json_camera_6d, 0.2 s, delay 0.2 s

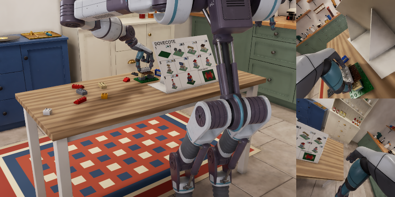R 651 -407 1767, 0 93 36, -26 -35 90, 119, tips 21 -14 152, 30 130 154, 6 130 155. L -20 -191 1976, 0 93 36, -83 20 -51, 38, tips 21 -18 153, 21 -97 154, 9 -55 79. Base. Camera 594, 0 -94 -35
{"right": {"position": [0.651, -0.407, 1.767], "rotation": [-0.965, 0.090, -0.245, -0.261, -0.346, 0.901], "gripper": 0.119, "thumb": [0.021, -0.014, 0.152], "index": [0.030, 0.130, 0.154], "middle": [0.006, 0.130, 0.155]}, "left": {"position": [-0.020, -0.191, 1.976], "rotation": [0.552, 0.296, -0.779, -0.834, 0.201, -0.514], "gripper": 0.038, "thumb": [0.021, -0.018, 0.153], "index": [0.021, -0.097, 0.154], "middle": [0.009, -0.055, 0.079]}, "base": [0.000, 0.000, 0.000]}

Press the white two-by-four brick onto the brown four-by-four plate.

{"right": {"position": [0.651, -0.407, 1.767], "rotation": [-0.965, 0.090, -0.245, -0.261, -0.345, 0.901], "gripper": 0.119, "thumb": [0.021, -0.014, 0.152], "index": [0.030, 0.130, 0.154], "middle": [0.006, 0.130, 0.155]}, "left": {"position": [-0.020, -0.197, 1.974], "rotation": [0.551, 0.294, -0.781, -0.834, 0.203, -0.512], "gripper": 0.041, "thumb": [0.021, -0.015, 0.153], "index": [0.021, -0.099, 0.154], "middle": [0.009, -0.055, 0.079]}, "base": [0.000, 0.000, 0.000]}
